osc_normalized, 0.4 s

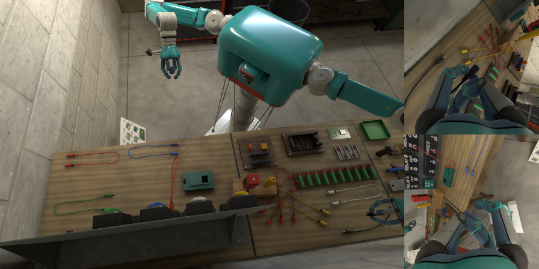R 399 -241 1129, 46 44 -78, -78 -22 -58, 0, tips 0 22 80, 15 0 123, 0 -7 98, -15 0 123. L 335 719 1026, 51 -47 -72, 52 -49 70, 0, tips 0 -22 80, 15 0 125, 0 8 98, -6 0 120. Base. Camera 797 249 1860, -33 -26 -91, -64 77 1

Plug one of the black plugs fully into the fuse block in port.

[0.000, 0.000, 0.000, 0.000, 0.000, 0.000, 1.00, 0.000, 0.000, 0.000, 0.000, 0.000, 0.000, 0.000, 0.000, 0.000, 0.000, 0.000, 0.000, 0.003, -0.041, 0.582, -0.115, -0.146, 0.082, 1.00, 0.000, 0.000, 0.000, 0.000, 0.000, 0.000, 0.000, 0.000, 0.000, 0.000, 0.000, 0.000, 0.000, 0.000, 0.000]
